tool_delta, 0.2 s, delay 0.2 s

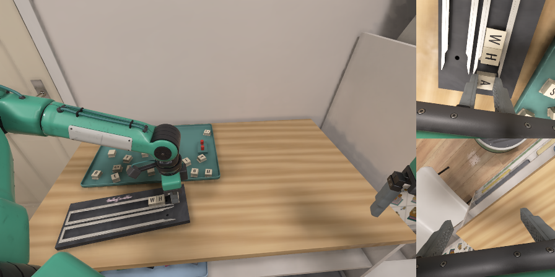R 361 325 186, 0 100 0, -91 0 42, 110. L -104 517 384, 0 100 0, -22 0 97, 25. Base. Head 25 38. Camera 556, 0 61 79, 100 0 0

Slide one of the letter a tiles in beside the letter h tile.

R500500500500500500500 L538500501500500500475 B500500500 E499500
